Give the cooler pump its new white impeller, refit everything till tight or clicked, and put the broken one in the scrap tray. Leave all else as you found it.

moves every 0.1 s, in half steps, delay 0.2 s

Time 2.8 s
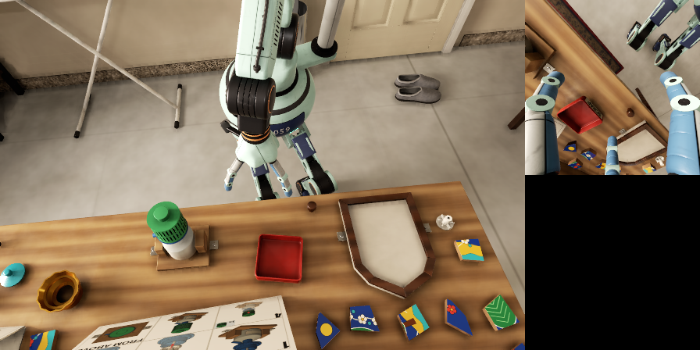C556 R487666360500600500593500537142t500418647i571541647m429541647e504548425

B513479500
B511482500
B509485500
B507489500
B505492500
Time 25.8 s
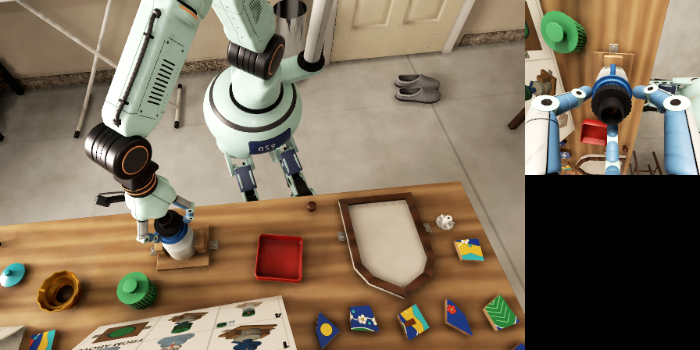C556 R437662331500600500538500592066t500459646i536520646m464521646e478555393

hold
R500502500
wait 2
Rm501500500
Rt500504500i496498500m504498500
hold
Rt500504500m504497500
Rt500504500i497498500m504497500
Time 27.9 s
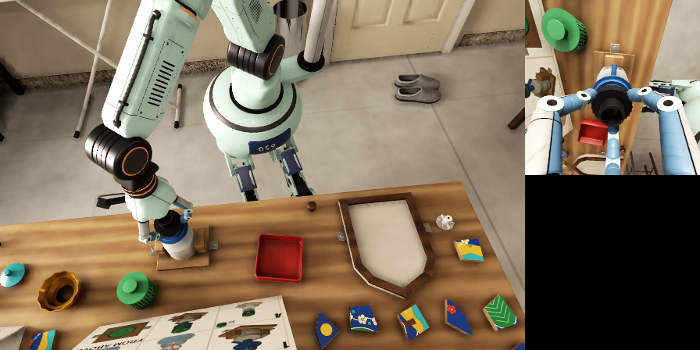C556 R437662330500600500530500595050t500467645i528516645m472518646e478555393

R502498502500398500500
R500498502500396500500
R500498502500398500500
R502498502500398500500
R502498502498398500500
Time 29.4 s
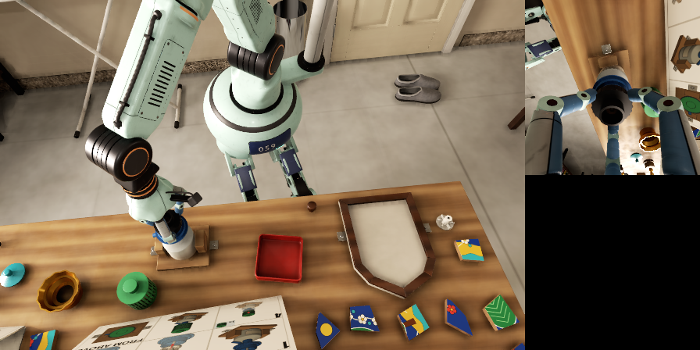C556 R437662330500600500447500415050t500467645i528516645m472518646e478555393

R498498502500400500500
R498498502500398500500
R498498502500398500500
R498498502500398500500
R498498502500396500500
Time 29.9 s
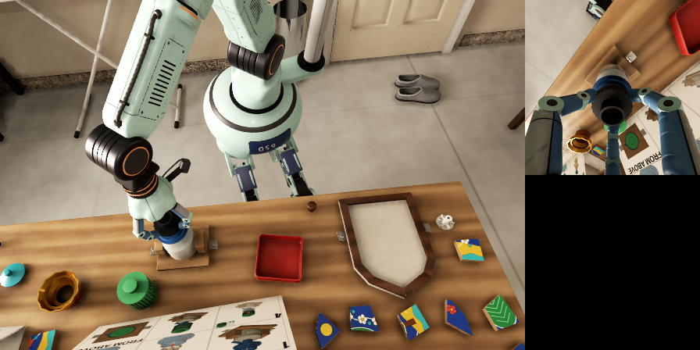C556 R437662330500600500541500409050t500467645i528516645m471518646e478555393

R498498500500398500500
R498498500500398500500
R498498500500400500500
R498498500500400500500i460479474
R498498500500398500500
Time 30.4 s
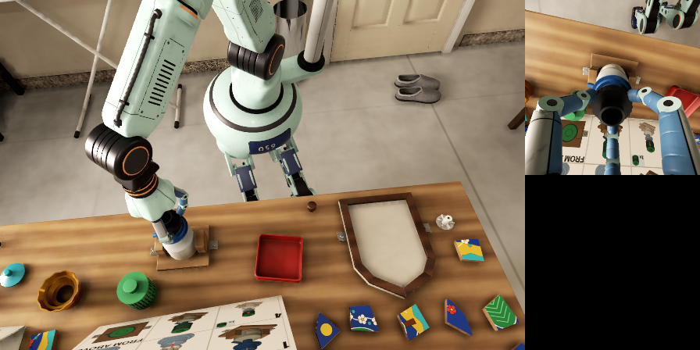C556 R437662331500600500597500474050t500467645i528516645m471517646e478555393

R500498500500398500500
R500498500500424500500
R500498500500468500500
hold
R500498500500500500500
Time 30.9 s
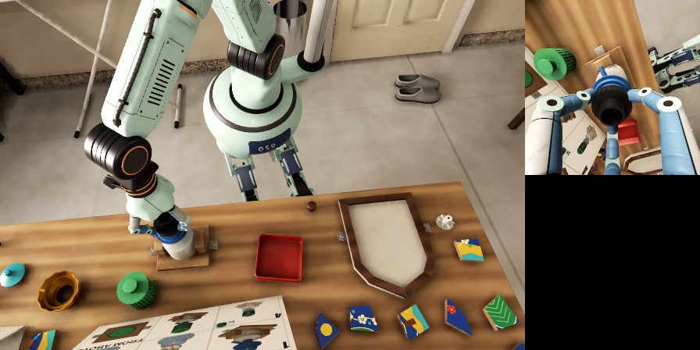C556 R437662331500600500575500566050t500467645i527516645m471517646e478555393

Rt500533485i462479476m539475474
Rt500517495i480489492m521486491
Rt500499500i500500501m500500501
Rt500498500i502501500m498501500
Rt500496500i503502500m497502500
Rt500495500i505503499m496502499
Rt500495501i506503500m496502500
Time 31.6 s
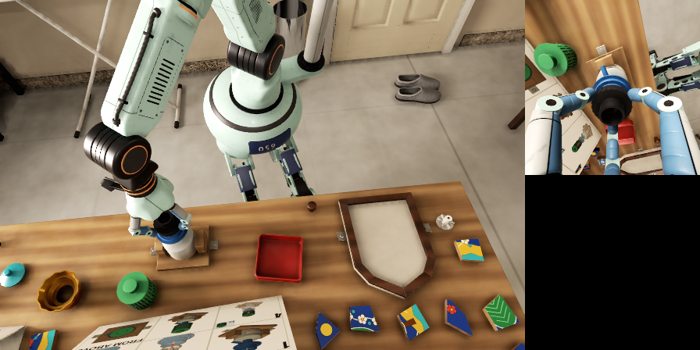C556 R437661331500600500573500568055t500464646i529517647m469518647e478555393

Rt500497500i504502500
Rt500499500
R500500500500528500500
R500500500500572500500
R500500500500600500500
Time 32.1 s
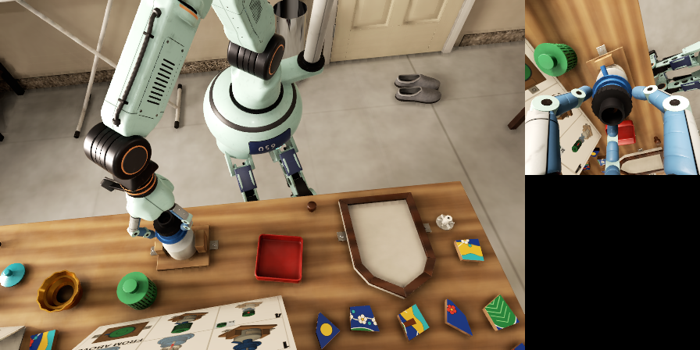C556 R437661331500600500573500568066t500459646i535520646m465521646e478555393

R500500500500608500500
R500500500500606500500
R500500500500606500500
R500500500500580498500
R500500500500534498500
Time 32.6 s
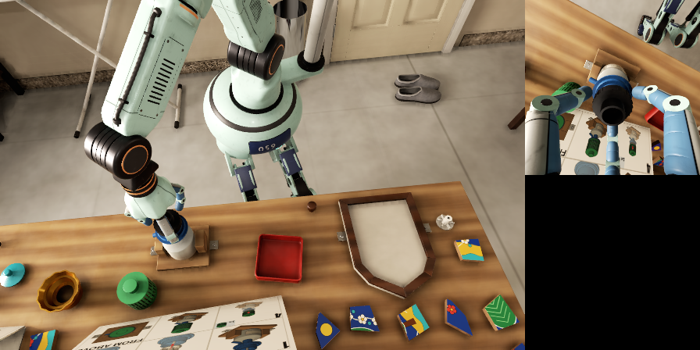C556 R437661331500600500599500488066t500459646i535520646m465521646e478555393

hold
hold
Rt500504500i497498500m504497500
hold
Rt500504500i496498500m504497500
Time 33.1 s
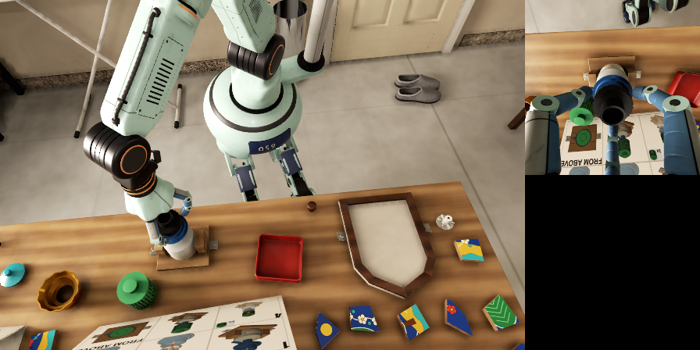C556 R437661331500600500588500453066t500459646i535520646m465521646e478555393

Rt500504500i497498500m504498500
Rt500504500i497498500m501500500
Rt500504501i497498501m500501500
Rt500500501i499500500m502499499
Rt500514495i482489493m521488492
Rt500527488i467480482m536479481
Rt500535482i459476472m543475471
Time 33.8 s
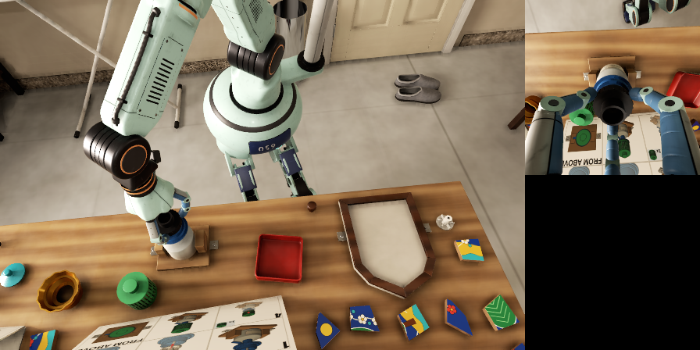C556 R437661331500600500589500454055t500466647i530518647m468518646e478555393

R500500500500490500500m542475472
R500498500500450500500t500533483i460477473
R500496500500412500500
R500496500500394502500
R500496500500392502500
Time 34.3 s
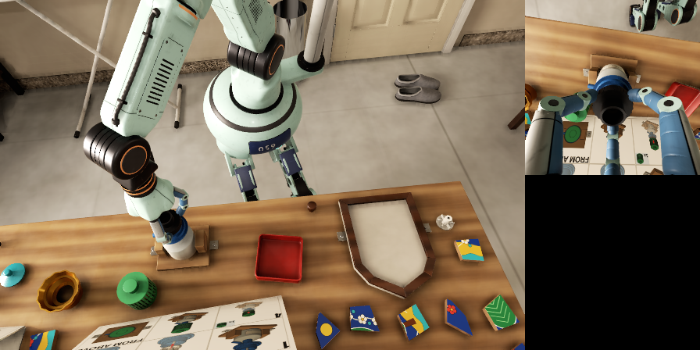C556 R437661331500600500595500469050t500468646i528517646m471518646e478555393

R502494500500392500500
R502494500500402500500
R500496500500444500500
R500498500
hold
